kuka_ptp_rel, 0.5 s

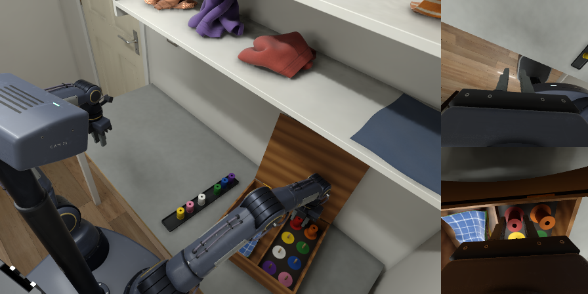R joints 17 49 -15 54 -7 69 -17, 571 -469 871, 1 0 -100, -13 -99 0, 37. L joints -10 -1 -15 104 -21 76 0, 361 317 1042, 0 0 -100, 0 -100 0, 23. Torso joints 473. Base. Camera -142 -393 1835, 65 28 -70, 48 -87 10

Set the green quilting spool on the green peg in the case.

R: PTP_REL {A1 -0.34, A2 -0.73, A3 -0.02, A4 -0.98, A5 -0.07, A6 1.75, A7 -0.01}
R: GRIP(38.4)
